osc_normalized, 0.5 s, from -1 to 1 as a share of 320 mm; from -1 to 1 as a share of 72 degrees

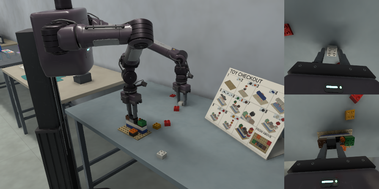R 305 11 88, 0 0 -100, 67 -74 0, 30. L 599 281 21, 0 0 -100, 57 -82 0, 44. Base. Camera 376 -1151 658, -1 93 -37, 100 -1 -7

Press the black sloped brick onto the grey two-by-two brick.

[0.004, 0.001, 0.031, 0.000, 0.000, 0.000, 1.00, 0.003, 0.001, -0.003, 0.000, 0.000, 0.000, 0.19, 0.000, 0.000, 0.000]
